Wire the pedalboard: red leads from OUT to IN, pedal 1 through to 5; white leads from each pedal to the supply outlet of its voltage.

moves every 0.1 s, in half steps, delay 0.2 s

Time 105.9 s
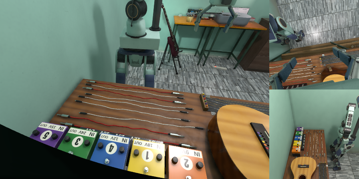C543 R600557427499600501600501492138e528457465

hold
B502503500
B506510500
B511518500
B513522501
B513522501
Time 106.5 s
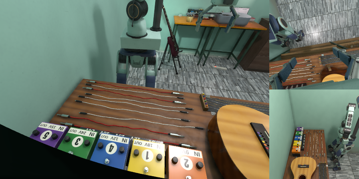C543 R603557426500600500600500492138e529457464

B510516500
B505508500
hold
hold
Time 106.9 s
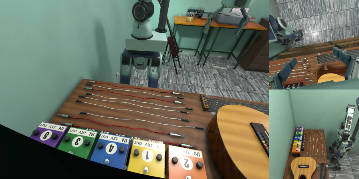C543 R611557420499600501600501492138e538457458

hold
hold
hold
R478504490500506500497
R453510476500512500489
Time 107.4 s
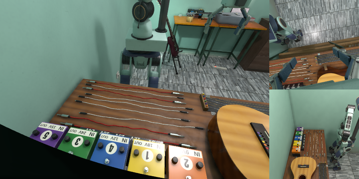C543 R611557420499600501600501492138e538457458

R423516461498520499500
R403522451497526501492
R394524447497528501500
R390524445497528501491
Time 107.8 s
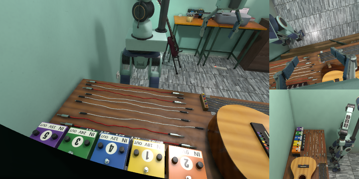C543 R601559415500600500599500483127e533455459

R386524444498528503500
R388524445498528503490
R390524445496530502500
R389524444496530502490
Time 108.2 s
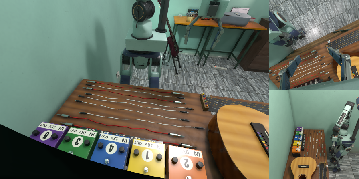C543 R577565403499600499593500462113e524453461

R386524444498528503500
R389524446498528503491
R389524446498528503500
R389524446497528505491
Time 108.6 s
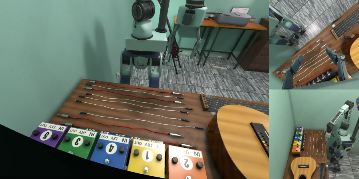C543 R553570391498600498582500443097e521453459

R390524445497528505500
R390524445498528503491
R387524443498530503500
R390524445497528505491e512518441
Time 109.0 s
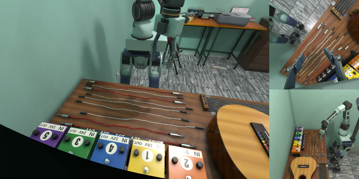C543 R529575380496600497568501426083e521454452

R388524445497528505500
R390524445496528502491
R389524444496528502500
R389524446498528503491
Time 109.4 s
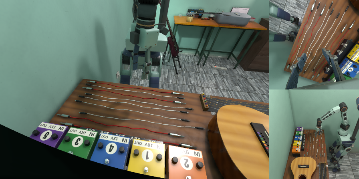C543 R504581367493600497550501413068e523459438

R389524446497528505500
R392524446497528505490
R389524446498530503500
R389526444498530503491
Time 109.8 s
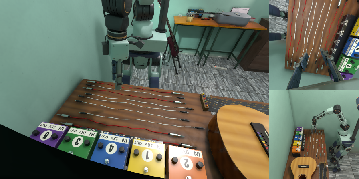C543 R480586355491600498530500405053e519467422

R389526444498528503500
R394524447498526503492
R391526448499528504500
R394534450499528504494
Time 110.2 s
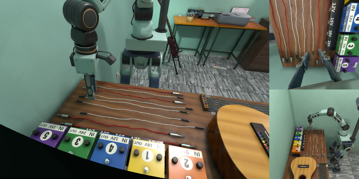C543 R456592343489599500508501400039e509480405

R410554458498522503500
R428570467496516502500
R448582478498510503500
R469582489498506503500
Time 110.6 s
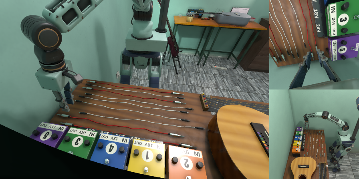C543 R433600333487599503488501401027e495500393

R486564496
R495540497497500501500
R501520498
R500512500
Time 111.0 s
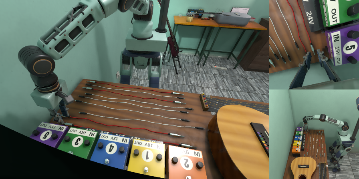C543 R424617330486599503482501402027e487514389

R500506500
hold
hold
hold
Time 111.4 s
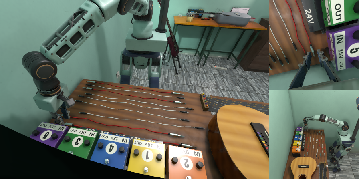C543 R424620330486599502482500402027e487515389

hold
R505516503500500500497
R509532508500500500495
R509542508
R507538504
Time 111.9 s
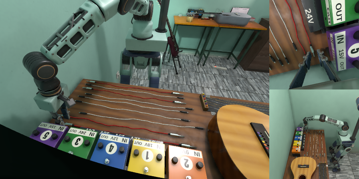C543 R425621330486599502482500402026e487516388

R504534505
R501526503
R497514501
R498508499
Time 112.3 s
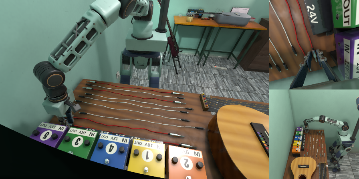C543 R426629332486599502482500402022e488519387

hold
R498508499500500500478
hold
hold
